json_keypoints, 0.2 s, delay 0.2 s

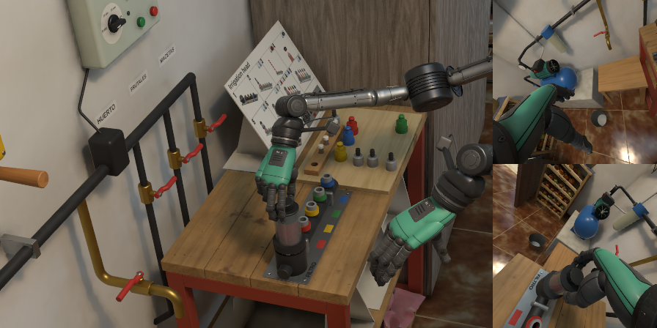R 641 -83 930, 2 0 -100, 40 91 1, 52, tips 15 14 125, 24 82 126, 6 81 125, -10 41 64, -21 39 58. L 428 305 1075, -1 0 -100, -99 -17 0, 96, tips 15 12 123, 21 -106 124, 4 -106 125, -13 -107 122, -28 -104 102. Base. Camera 594 1347 1970, 7 -84 -54, -99 -1 -11
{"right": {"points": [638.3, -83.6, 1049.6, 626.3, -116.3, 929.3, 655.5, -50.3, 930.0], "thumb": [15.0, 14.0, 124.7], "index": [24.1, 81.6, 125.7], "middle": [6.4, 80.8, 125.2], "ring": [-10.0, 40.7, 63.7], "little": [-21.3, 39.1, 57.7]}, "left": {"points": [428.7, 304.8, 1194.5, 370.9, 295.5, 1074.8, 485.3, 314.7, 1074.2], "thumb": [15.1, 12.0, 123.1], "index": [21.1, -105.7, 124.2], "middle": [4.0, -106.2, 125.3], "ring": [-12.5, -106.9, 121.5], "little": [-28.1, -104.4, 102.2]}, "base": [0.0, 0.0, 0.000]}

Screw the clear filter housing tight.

{"right": {"points": [636.6, -82.7, 1048.7, 611.9, -90.5, 928.2, 664.9, -73.6, 929.1], "thumb": [16.1, 29.5, 122.6], "index": [23.1, 69.6, 124.7], "middle": [6.4, 70.6, 124.0], "ring": [-10.0, 40.6, 59.4], "little": [-20.5, 39.7, 54.1]}, "left": {"points": [428.2, 304.5, 1195.0, 370.4, 295.3, 1075.2, 484.8, 314.5, 1074.7]}}
